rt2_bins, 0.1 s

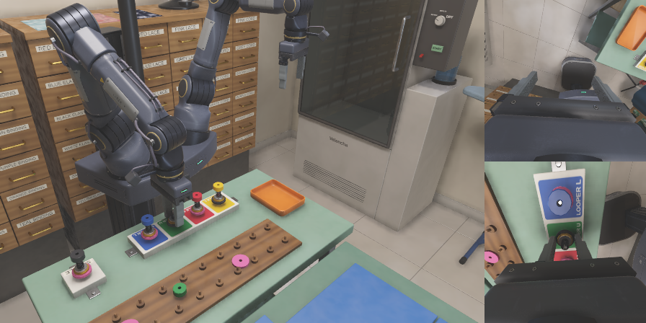R 401 -314 44, 0 0 -100, -97 26 0, 37. L 443 213 259, 0 0 -100, 0 -100 0, 110. Base. Camera 928 -832 624, -46 73 -50, 84 54 1

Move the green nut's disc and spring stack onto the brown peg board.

0 128 128 128 128 128 128 208 128 128 128 128 128 128 0 128 128 128
